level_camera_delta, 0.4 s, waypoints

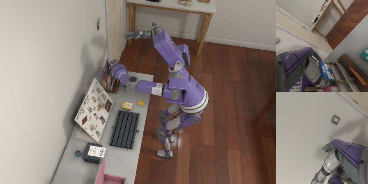R 2 1144 1550, -71 -6 -71, -69 29 66, 96, tips 15 -12 123, 21 106 124, 4 106 125, -13 107 122. L -164 1541 1580, -31 95 7, -14 3 -99, 43, tips 14 -8 124, 15 -88 125, 7 -44 64, -10 -43 56. Base. Camera 1675, 4 76 65, 100 -5 0

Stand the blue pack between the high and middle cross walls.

R500500500 L500501500500500500504t500503500i500497500m500500500r500500500 B500500500
